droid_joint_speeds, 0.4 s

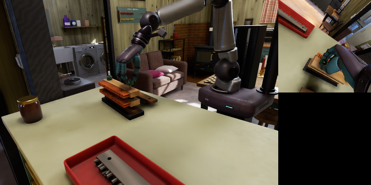R joints 29 13 15 95 11 37 -22, 569 -100 1100, 0 0 -100, 100 0 0, 17, tips 15 31 124, 21 62 125, 4 63 126, -12 57 122, -28 59 110. Torso joints 655. Base. Camera 916 449 1294, -54 -77 -35, -81 59 -4

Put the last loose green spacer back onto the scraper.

[-0.02, 0.01, -0.01, 0.07, -0.04, -0.10, 0.01, 0.98, 0.000, 0.000, 0.000, 0.000, 0.000, 0.000, 0.000, 0.000, 0.000, 0.000, 0.000, 0.000, 0.000, 0.000, 0.000, 0.000, 0.000, 0.000, 0.000]
